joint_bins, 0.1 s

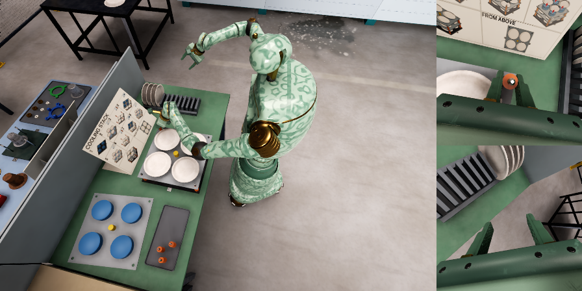R joints 86 74 -82 113 78 -69 -2, 554 -377 243, 65 0 -76, 70 -39 59, 63. L joints 63 4 -58 67 50 -91 74, 650 28 114, 54 -3 -84, -5 -100 0, 23. Torso joints 337. Base. Camera 162 669 1127, 10 -48 -87, -99 -16 -2

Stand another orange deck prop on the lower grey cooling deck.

128 128 128 128 128 128 128 146 128 129 128 129 127 129 128 97 128 128 128 128
